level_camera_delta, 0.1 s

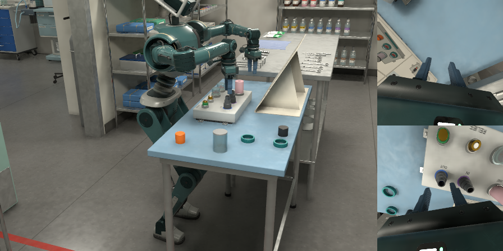R 173 580 1819, 1 100 0, -11 0 99, 47. L 351 613 2268, 0 100 -1, -39 1 92, 43. Base. Camera 728, -1 38 92, 100 3 0

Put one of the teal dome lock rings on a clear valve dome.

R518464471500516497535 L500500500
